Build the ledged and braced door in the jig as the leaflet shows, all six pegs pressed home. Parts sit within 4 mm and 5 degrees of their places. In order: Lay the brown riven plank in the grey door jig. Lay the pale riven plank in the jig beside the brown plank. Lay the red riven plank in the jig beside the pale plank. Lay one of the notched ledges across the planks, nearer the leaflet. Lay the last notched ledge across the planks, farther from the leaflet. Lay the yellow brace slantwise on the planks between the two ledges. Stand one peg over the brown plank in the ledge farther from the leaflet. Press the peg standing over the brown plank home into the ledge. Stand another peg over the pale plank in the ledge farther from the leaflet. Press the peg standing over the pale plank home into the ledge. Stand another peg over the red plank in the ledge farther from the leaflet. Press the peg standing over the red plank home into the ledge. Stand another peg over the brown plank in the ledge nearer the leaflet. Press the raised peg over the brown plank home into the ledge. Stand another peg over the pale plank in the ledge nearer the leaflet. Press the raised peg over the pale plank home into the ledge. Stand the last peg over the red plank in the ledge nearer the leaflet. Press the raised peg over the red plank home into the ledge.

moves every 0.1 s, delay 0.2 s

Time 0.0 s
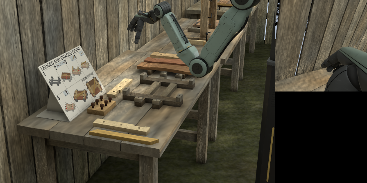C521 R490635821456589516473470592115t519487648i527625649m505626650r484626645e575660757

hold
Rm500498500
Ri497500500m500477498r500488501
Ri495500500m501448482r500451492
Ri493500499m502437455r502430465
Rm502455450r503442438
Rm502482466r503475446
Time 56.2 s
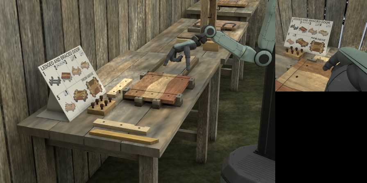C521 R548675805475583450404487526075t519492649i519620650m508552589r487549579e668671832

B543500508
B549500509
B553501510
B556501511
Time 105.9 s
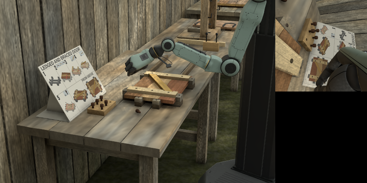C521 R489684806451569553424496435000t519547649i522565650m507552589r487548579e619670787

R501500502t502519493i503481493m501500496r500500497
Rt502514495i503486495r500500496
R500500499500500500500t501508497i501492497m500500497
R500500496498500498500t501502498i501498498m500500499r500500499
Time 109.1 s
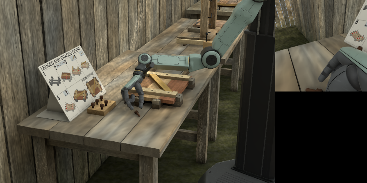C521 R494707740526580446410500457015t519533649i520580650m508553589r487548580e591658785

hold
R500504500
R500509501500501500500
R500511501
R500510500
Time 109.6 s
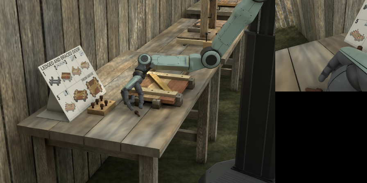C521 R494709740526580445409500458015t519533649i520580650m508553589r487548580e590658785

R500508500
R500507500t500501500i500499500
R500505500t500505500i500496500
R500503500i501496500
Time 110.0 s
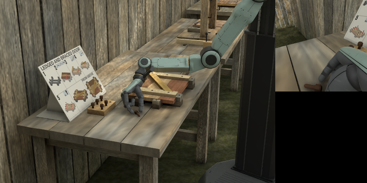C521 R494712741526580445409500458015t519533649i520580650m508553589r487548580e590657785

Rt499505500i500495500
Rt499505500i501495500
Rt499505500i501495500
Rt499506500i501495500
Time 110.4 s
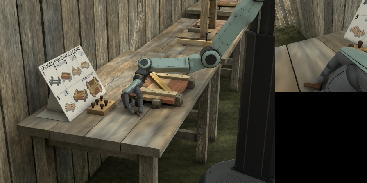C521 R494713741526580445409501458009t521536649i521575650m508553589r487548580e590657785

Rt498507499i500495500
Rt498506498i500495498
R501502499t499514495i502486495m500500497r500500497
R501496499t500523492i504478491m500500496r500500496
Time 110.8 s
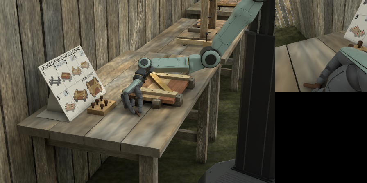C521 R494713741526580445409500458004t522539650i521572651m508553589r487548580e590657785

R500487500t501527490i505476490
R501475504501500501500t501519494i503481493m500500496r500500496
R503468510504500502500t501511497i500488496m500500496
R506467523508500504500t504513496i499486495m500500496r500500497
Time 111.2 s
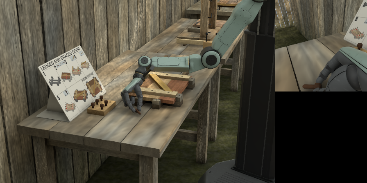C521 R494707741525580446409500458002t519541648i525571650m508553585r487548575e591658785

R510470536513500505500t505516495i502484494m500500496r500501497
R512475543515500506500t504519494i503481493m500500496r500501497
R512481546517499507500t503521493i503479492m500500497r500501497
R512486547518499507500t503524491i503477490m500501497r500501497
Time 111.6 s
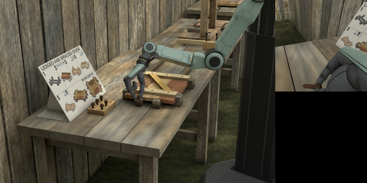C521 R497694756517590461409500459003t521540649i522571650m508553579r487549571e597661787

R513488548518499506500t503525491i503476490
R513489548518499506500m500501498r500502498
R513491547517500507500
R513492547518500507500
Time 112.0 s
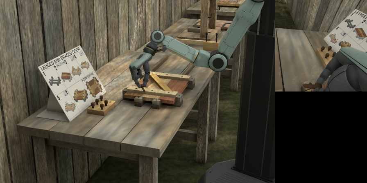C521 R502688778506599486409500458003t521541649i521570650m508554576r487551568e603664790

R513492547518499507500
R512491547518499507500
R512492548518500507500
R512493548518500507500
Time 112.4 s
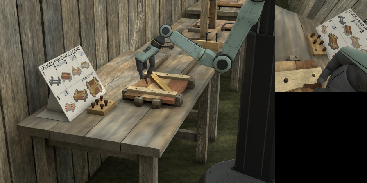C521 R508684803493598516409500458003t521541649i521570650m508554576r487552567e610667792

R513494547519499507500
R512493547519500507500
R512495547518500507500
R512498547518500507500
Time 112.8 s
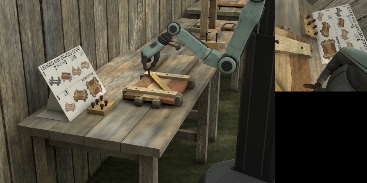C521 R512681823483591538409501458003t521541649i521570650m508554576r487552567e618669793

R512501546518500507500
R511507541515500506500
R509513534513500505500
R505516521509500504500
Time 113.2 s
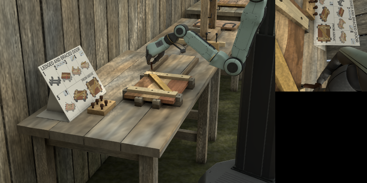C521 R516681844474576559409501458003t521541649i521570650m508554576r487552567e626671792

R502517508
R501511501t504523492i504478491
Rt503515495i502485495
Rt503511497i502489497
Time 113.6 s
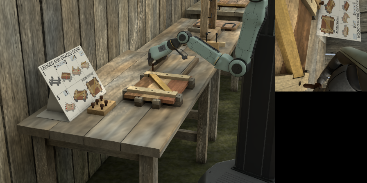C521 R518687850471571565409501458003t521541649i521570650m508554576r487552567e631672790

hold
R499500500
R499502500500500502500t501511497
R500503500499500503500
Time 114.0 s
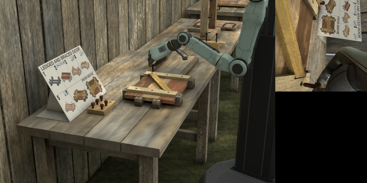C521 R517687850471570565409501458004t522540649i522571651m508554576r487552567e631672790

R501504500499500502500
R500505500
R500506500
R500507500
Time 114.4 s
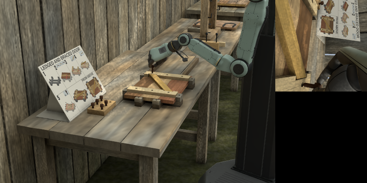C521 R518689850469570564409498458004t522540649i522571651m508554576r487552567e633672789

R500507500
R500506500
R500506500
R501507500
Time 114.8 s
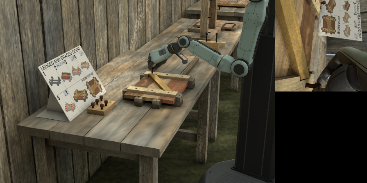C521 R517691850469570564409498458004t522540649i522571651m508554576r487552567e633672789

R501507499t501512496i502487495
R500507500t501511497i501488496
Rt500504499i500496499
Rt501500500i500501500
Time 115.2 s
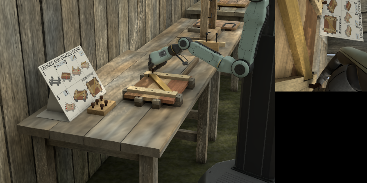C521 R518694850469570564409498458004t521540649i521571650m508554576r487552567e634672789

R500502500t501499500
Ri500501500
Rt500499500
Rt500498500i500503500
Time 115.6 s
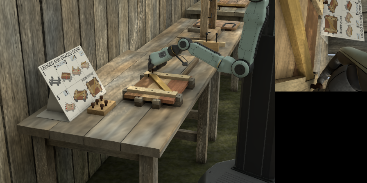C521 R518694850469570564409498458007t521538649i521573651m508554576r487552567e634672789

Rt500494500i500507500m500500502r500499503
Rt499494500i499507500m500496505r500497507
Rt499497500i499504500m500500506r500497508
Rm500498506r500498507
Rm500501508r500500505
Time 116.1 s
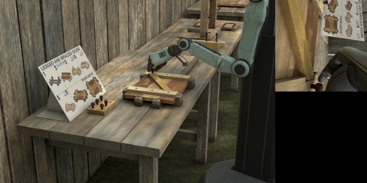C521 R518694850469570564409498458015t521532649i520580651m508552580r487549574e634672789

Rt499500500r500500504
hold
R500499500m500500502
R500498500
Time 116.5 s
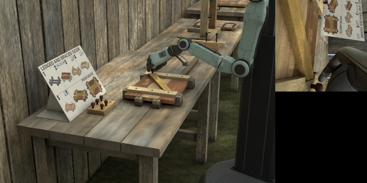C521 R518694850469570564409498458015t520532649i520580651m508553588r487548579e634672789

R500496500
R500492500
R500489500
R498489499
